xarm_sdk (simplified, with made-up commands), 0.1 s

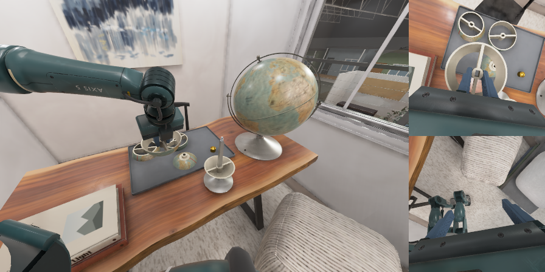R 278 -371 1011, 0 0 -100, 0 -100 0, 110. L 431 224 934, 32 29 -90, 69 -73 0, 23. Base. Head 12 35. Camera 115 18 1200, 80 17 -57, 21 -98 0
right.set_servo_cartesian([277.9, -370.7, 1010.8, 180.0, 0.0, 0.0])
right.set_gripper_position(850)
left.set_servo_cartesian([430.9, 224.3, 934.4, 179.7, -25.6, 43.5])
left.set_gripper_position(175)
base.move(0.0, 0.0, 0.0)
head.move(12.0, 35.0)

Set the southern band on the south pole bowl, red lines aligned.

right.set_servo_cartesian([277.8, -370.7, 1010.9, 180.0, 0.0, 0.0])
left.set_servo_cartesian([430.4, 194.1, 966.4, 179.8, -25.3, 19.1])
left.set_gripper_position(0)
base.move(-0.1, -0.1, 0.0)
